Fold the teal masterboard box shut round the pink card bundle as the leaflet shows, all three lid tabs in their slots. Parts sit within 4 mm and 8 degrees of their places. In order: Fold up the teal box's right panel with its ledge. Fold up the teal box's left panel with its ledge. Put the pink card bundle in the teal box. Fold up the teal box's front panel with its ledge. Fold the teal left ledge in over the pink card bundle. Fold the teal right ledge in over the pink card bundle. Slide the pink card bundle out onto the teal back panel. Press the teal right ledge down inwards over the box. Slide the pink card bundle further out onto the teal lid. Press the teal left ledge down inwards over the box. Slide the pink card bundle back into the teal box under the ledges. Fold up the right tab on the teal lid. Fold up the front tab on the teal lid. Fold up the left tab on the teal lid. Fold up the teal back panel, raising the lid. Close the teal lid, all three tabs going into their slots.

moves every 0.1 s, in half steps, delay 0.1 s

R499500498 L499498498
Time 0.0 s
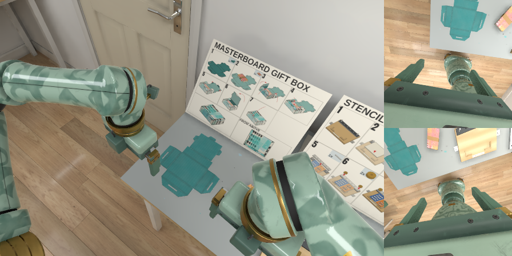C556 R526612271500600499576499435110e569568214 L472625317500600501576501435110e402585326

B501502501
B505509502
B509518504
B513526507
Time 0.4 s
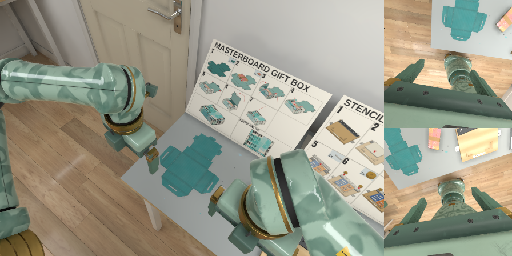C556 R524612275500600499576500435110e567568219 L470624321500600501576501435110e400585330

L497502504 B517533509
R498498501 B520539511
B522542512
B522544512
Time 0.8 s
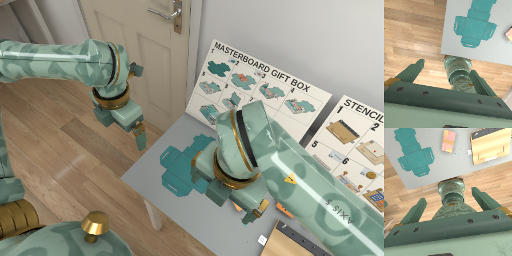C556 R515612294500600499578500438110e560568239 L459625338500600501578501438110e389585344

B522544511
B521542511
B519538510
B516531508
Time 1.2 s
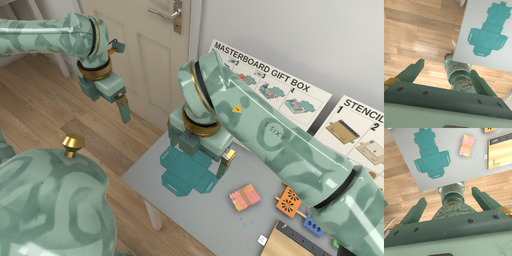C556 R505612312500600499580499440110e553568255 L448625354500600501580501440110e380585356

B512523506
B508515505
hold
hold
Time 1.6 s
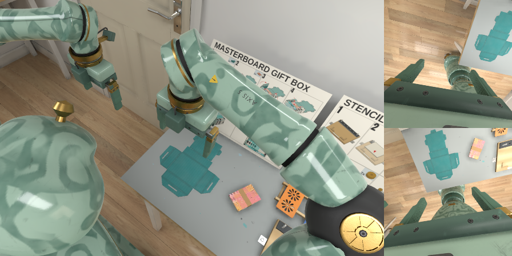C556 R499612322500600499581499441110e547568268 L442625363500600501581500441110e372585366

hold
hold
hold
hold
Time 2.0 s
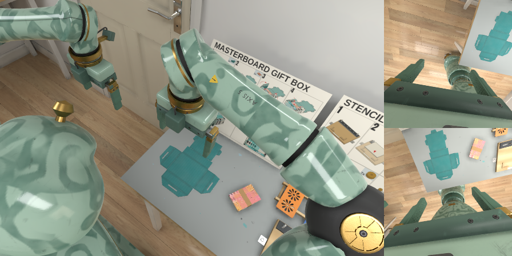C556 R499612322500600499581499441110e547568268 L442625363500600501581501441110e372585366

hold
R495500498500502504500
R487500499501506508500e503500497
R480502498501510513500e504500494
